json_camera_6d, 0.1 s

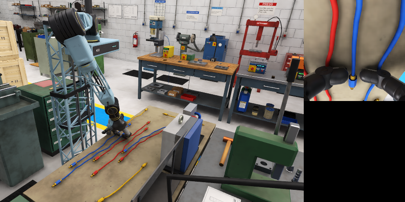R -200 229 1309, 9 73 68, -88 -26 39, 17, tips 0 -22 157, 30 122 159, 0 19 160, -30 124 157. Base. Camera 746, 5 -92 -40
{"arm": {"position": [-0.200, 0.229, 1.309], "rotation": [-0.466, 0.633, -0.618, -0.880, -0.264, 0.394], "gripper": 0.017, "thumb": [0.000, -0.022, 0.157], "index": [0.030, 0.122, 0.159], "middle": [0.000, 0.019, 0.160], "ring": [-0.030, 0.124, 0.157]}, "base": [0.000, 0.000, 0.000]}

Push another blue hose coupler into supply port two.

{"arm": {"position": [-0.201, 0.231, 1.311], "rotation": [-0.466, 0.633, -0.618, -0.881, -0.266, 0.392], "gripper": 0.008, "thumb": [0.000, -0.017, 0.158], "index": [0.030, 0.125, 0.156], "middle": [0.000, 0.014, 0.160], "ring": [-0.030, 0.125, 0.157]}, "base": [0.000, 0.000, 0.000]}
